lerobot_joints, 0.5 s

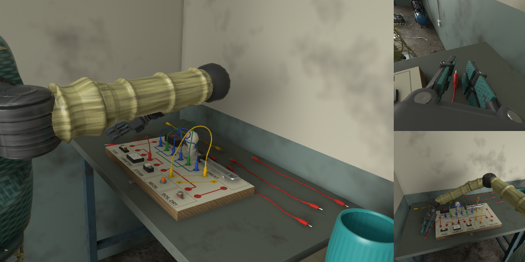R joints 95 24 63 84 -16 -57 90, 722 112 55, -45 71 -53, 88 46 -14, 25. Torso joints 574. Base. Camera -364 -817 566, 85 42 -33, 46 -89 5
{"j1.pos": 95.2, "j2.pos": 24.0, "j3.pos": 63.1, "j4.pos": 84.0, "j5.pos": -16.2, "j6.pos": -57.3, "j7.pos": 89.6, "grip.pos": 22, "t1.pos": 574.3, "forward.pos": 0.0, "left.pos": 0.0, "turn_left.pos": 0.0}

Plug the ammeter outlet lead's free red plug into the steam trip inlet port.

{"j1.pos": 91.6, "j2.pos": 23.0, "j3.pos": 65.0, "j4.pos": 80.4, "j5.pos": -19.0, "j6.pos": -62.5, "j7.pos": 78.2, "grip.pos": 23, "t1.pos": 574.1, "forward.pos": 0.1, "left.pos": 0.0, "turn_left.pos": 0.0}
